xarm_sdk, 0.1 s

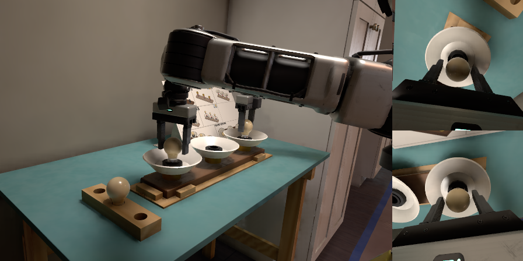R 538 -226 119, 0 0 -100, 10 -100 0, 66. L 539 153 119, -1 1 -100, 98 22 -1, 66. Base. Camera 10 693 367, 62 -74 -25, -76 -65 6
right.set_servo_cartesian([537.6, -225.6, 119.0, 179.9, -0.1, 5.6])
right.set_gripper_position(511)
left.set_servo_cartesian([538.9, 152.9, 119.1, -179.7, -0.4, 102.7])
left.set_gripper_position(512)
base.move(0.0, 0.0, 0.0)

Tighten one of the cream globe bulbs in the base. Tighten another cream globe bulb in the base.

right.set_servo_cartesian([538.3, -226.3, 120.0, 179.9, -0.1, 35.6])
left.set_servo_cartesian([538.9, 153.0, 120.1, -179.7, -0.4, 132.7])
